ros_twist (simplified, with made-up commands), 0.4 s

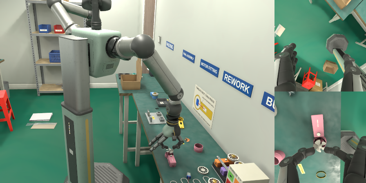R 61 -619 50, 0 -1 -100, -76 65 0, 21, tips 0 -22 129, 23 103 129, 0 17 130, -23 103 129. L 313 463 376, 0 0 -100, 0 -100 0, 126, tips 0 76 145, 23 -74 147, 0 -74 147, -23 -74 147. Base. Camera -759 -1164 727, 67 65 -35, 71 -71 4

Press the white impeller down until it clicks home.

right_twist: {linear: {x: 0.000, y: 0.000, z: -0.006}, angular: {x: 0.00, y: 0.00, z: 0.00}}
right_gripper: {position: 0.008}
right_thumb: {thumb_x: 0.000, thumb_y: 0.010, thumb_z: -0.001}
right_index: {index_x: 0.000, index_y: 0.000, index_z: 0.000}
right_middle: {middle_x: 0.000, middle_y: -0.015, middle_z: 0.000}
right_ring: {ring_x: 0.000, ring_y: 0.000, ring_z: 0.000}
left_twist: {linear: {x: 0.000, y: 0.000, z: 0.000}, angular: {x: 0.00, y: 0.00, z: 0.00}}
left_gripper: {position: 0.126}
left_thumb: {thumb_x: 0.000, thumb_y: 0.000, thumb_z: 0.000}
left_index: {index_x: 0.000, index_y: 0.000, index_z: 0.000}
left_middle: {middle_x: 0.000, middle_y: 0.000, middle_z: 0.000}
left_ring: {ring_x: 0.000, ring_y: 0.000, ring_z: 0.000}
cmd_vel: {linear: {x: 0.000, y: 0.000}, angular: {z: 0.000}}
